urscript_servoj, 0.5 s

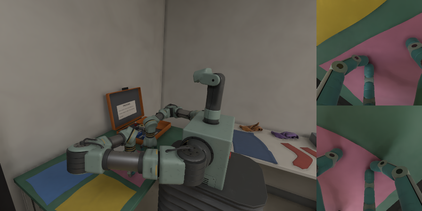R joints 83 30 -92 122 -131 107 61, 386 -97 15, -2 0 -100, -100 4 2, 37, tips 0 -59 147, 9 5 146, -8 5 146. L joints 90 29 -100 120 -124 97 60, 394 92 15, -2 0 -100, 100 -4 -2, 48, tips 0 76 147, 9 -5 147, -9 -5 147. Torso joints 331. Base. Camera -52 623 622, 46 -84 -28, -87 -48 4
servoj([1.4531, 0.5317, -1.6126, 2.1367, -2.2883, 1.8611, 1.0578]) # right
rq_move(189) # right
set_thumb([0.000, -0.059, 0.147]) # right
set_index([0.009, 0.005, 0.146]) # right
set_middle([-0.008, 0.005, 0.146]) # right
servoj([1.5686, 0.5016, -1.7528, 2.0994, -2.1695, 1.7013, 1.0455]) # left
rq_move(169) # left
set_thumb([0.000, 0.076, 0.147]) # left
set_index([0.009, -0.005, 0.147]) # left
set_middle([-0.009, -0.005, 0.147]) # left
set_torso([0.331])
set_base([0.000, 0.000, 0.0000])

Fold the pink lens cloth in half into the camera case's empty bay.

servoj([1.4480, 0.5312, -1.6159, 2.1331, -2.2915, 1.8575, 1.0573]) # right
rq_move(175) # right
set_thumb([0.000, -0.072, 0.147]) # right
set_middle([-0.009, 0.006, 0.147]) # right
servoj([1.5639, 0.5011, -1.7565, 2.0954, -2.1731, 1.6977, 1.0440]) # left
rq_move(168) # left
set_index([0.009, -0.006, 0.147]) # left
set_base([0.000, 0.000, 0.0003])
